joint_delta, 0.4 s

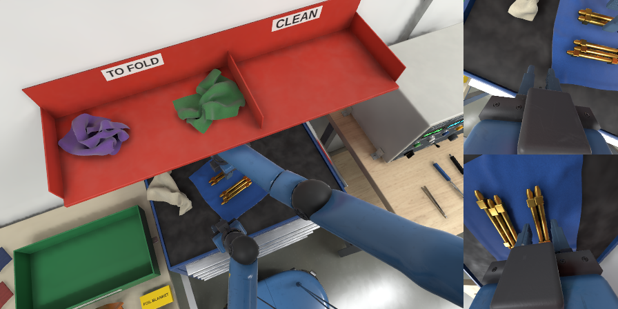R joints -26 51 29 0 -80 -80, 631 53 34, 0 0 -100, 96 27 0, 40. L joints -24 -14 118 -22 -78 40, 445 142 44, 55 16 -82, 28 -96 0, 26. Torso joints 841. Base. Camera 238 157 991, 42 -14 -90, -37 -93 -2

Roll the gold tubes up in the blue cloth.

R510411675503444540486 L496501501498497503500
